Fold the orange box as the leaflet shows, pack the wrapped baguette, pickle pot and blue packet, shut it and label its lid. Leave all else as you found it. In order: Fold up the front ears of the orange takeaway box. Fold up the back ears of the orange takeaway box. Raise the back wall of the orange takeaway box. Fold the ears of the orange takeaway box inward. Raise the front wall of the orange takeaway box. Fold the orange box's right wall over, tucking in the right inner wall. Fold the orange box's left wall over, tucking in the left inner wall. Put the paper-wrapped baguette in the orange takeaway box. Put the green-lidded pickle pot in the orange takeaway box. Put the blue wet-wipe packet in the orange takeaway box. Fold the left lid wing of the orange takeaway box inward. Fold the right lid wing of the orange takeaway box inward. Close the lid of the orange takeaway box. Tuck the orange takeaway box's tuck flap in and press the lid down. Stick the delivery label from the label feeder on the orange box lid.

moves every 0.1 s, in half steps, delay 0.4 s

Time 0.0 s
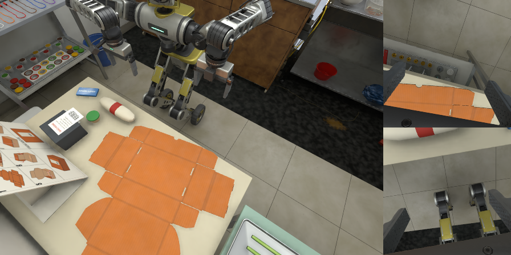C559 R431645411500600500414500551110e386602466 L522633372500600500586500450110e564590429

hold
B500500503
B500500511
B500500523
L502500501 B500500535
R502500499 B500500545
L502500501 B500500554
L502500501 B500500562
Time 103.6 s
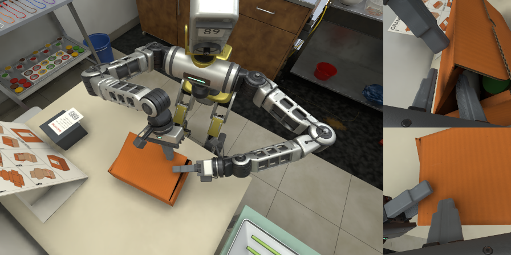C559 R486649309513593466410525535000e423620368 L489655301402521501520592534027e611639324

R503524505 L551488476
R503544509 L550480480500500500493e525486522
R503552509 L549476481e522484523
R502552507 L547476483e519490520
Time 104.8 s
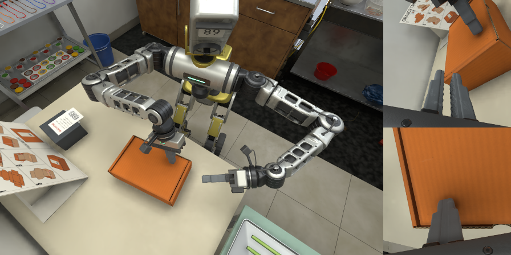C559 R487663311513593465410526535000e420627368 L512650292402520500519592534010e623639336

hold
L500500500
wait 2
R483478516500504500500 L492474500506500495500
R462452530499510498510 L484454499513498491503
R443454537493520494507 L471464500519496487500
R436480539492530493500 L465490498526494483496
R430496537490536491505e442500562 L461504499531494480500
R428498539490538491507 L460508501532494478500
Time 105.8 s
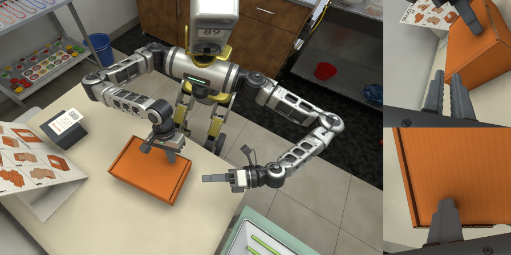C559 R486662312512593466410525536000e419627369 L512648292402521501520591536010e623639335

R428500539490538491500 L458510500532494478500
R430500539490536493511 L459510498532494478500
R430498539488536492500 L461508499532494478500
R427498541488536490514 L460508501531494480500
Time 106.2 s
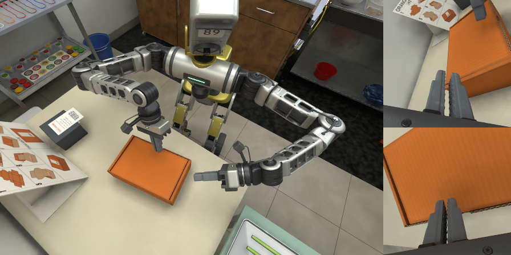C559 R472656321510590458421532552004e408625380 L505644292405533503529580552007e617633330

R427498541490536491500 L460508502531494480503
R425498540490538491503 L460508502532494478503
R425498540490538493500 L462506501532494478500
R423498541490536493503 L460506501531494480490
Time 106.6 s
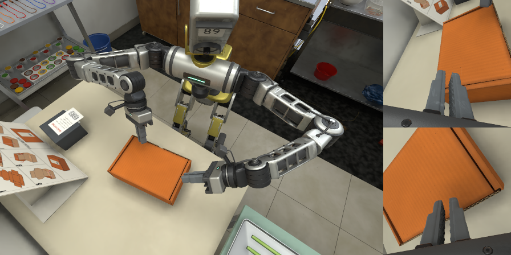C559 R457655329502586449440542568015e397627396 L496646292412546508538561570007e607626323

R422498543490536491500 L460506501531494480500
R420498545488536490503 L460506502531494480500
R419498547490538491500 L461506503531494480500
R419498549490538491503 L464506502529496480500
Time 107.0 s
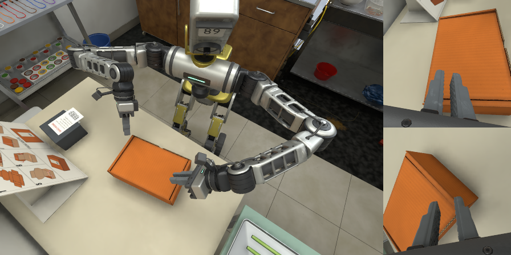C559 R441655338493581442463552577021e391631413 L488647292419557517543536583010e595621318

R417498548490536493500 L477504501519498487500
R417498548490536493503
R421496547488536492500
R424498546488536490500
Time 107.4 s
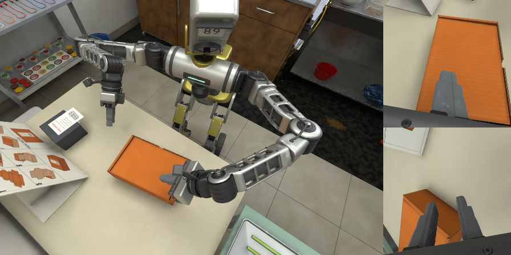C559 R424654348482577439488560579027e390634434 L479649292427563528542509590000e581618314

R432502540490534491500e521510554
R442504533492532493500e520512539 Le499494502
R455508526491528495500
R462510522493524494500
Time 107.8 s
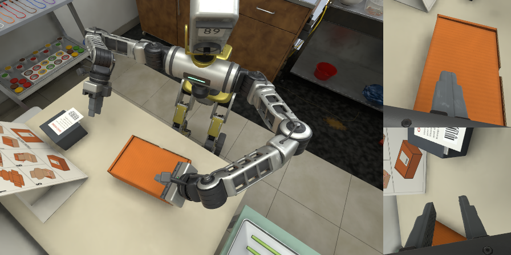C559 R407654358471574439513566574033e394637453 L476649292431564532542499591000e575617313

R467512519493524494500
R472510517493522496500
R484508512497514497500
hold
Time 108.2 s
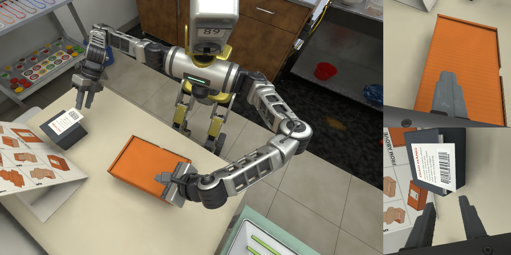C559 R394655365461571442533570563033e399639463 L476649292431564532542499591000e575617314

hold
hold
R484518489
R469534478500502500497
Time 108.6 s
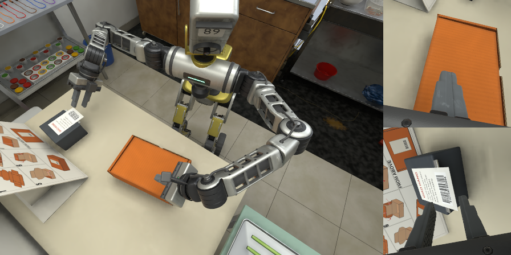C559 R388657369455571445545571555033e401639467 L476649293431564532542499591000e575617314

R470538476
R480528482
R490514491
R497504497
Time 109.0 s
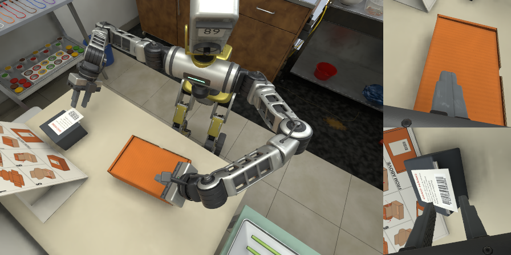C559 R387658368455571445545571555033e401639467 L476649293431564532542500591000e575617314

hold
R500500500500500500470
hold
hold
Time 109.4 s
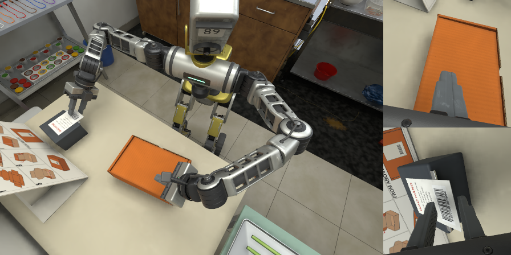C559 R382664364455571446546570554030e399638464 L476649292431564532542499591000e575617314

hold
R502514501
R500496500
R501474498
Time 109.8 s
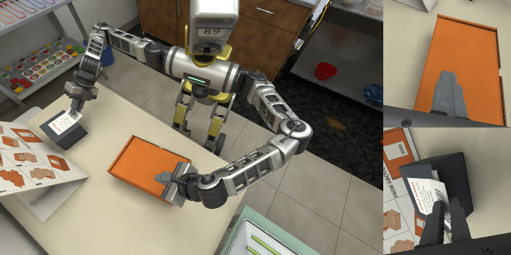C559 R382662364454570445545572553006e399638465 L476649293431564532542500591000e575617314

R501460496
R498442491
R498440487
R498438485500500500500
